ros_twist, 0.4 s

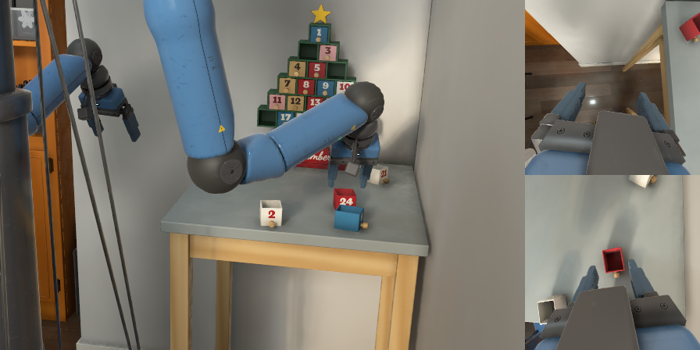R 496 -424 835, 50 17 -85, 33 -94 0, 56. L 548 149 863, 50 -5 -87, -9 -100 0, 94. Base. Camera -852 -652 1259, 91 28 -30, 30 -95 4

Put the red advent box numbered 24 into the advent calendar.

right_twist: {linear: {x: -0.023, y: -0.013, z: -0.010}, angular: {x: 0.00, y: 0.00, z: 0.00}}
right_gripper: {position: 0.056}
left_twist: {linear: {x: 0.000, y: 0.000, z: 0.000}, angular: {x: 0.00, y: 0.00, z: 0.00}}
left_gripper: {position: 0.094}
cmd_vel: {linear: {x: 0.000, y: 0.000}, angular: {z: 0.000}}
